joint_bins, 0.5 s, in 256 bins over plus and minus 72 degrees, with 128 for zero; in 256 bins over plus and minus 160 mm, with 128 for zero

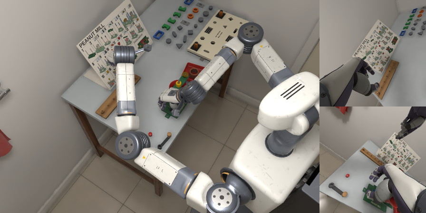R joints 96 25 -101 117 53 -76 89, 497 0 182, 1 0 -100, 98 20 1, 32, tips 15 23 124, 24 71 125, 6 70 125, -10 40 66, -21 38 58. L joints 82 10 -55 61 51 -80 21, 729 37 301, 0 1 -100, -94 33 0, 15, tips 15 -25 125, 15 -68 125, 6 -43 74, -10 -40 66, -21 -40 59. Torso joints 742. Base. Camera 45 480 1268, 38 -36 -85, -71 -70 -2

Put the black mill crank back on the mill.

112 101 119 114 112 123 147 86 128 128 128 128 128 128 128 128 128 128 128 128 128 129 129 128 128 128 128 128 128 128 41 128 128 128 128 128 128 128 128 128 128 128 128 128 128 128 128 128 128 128
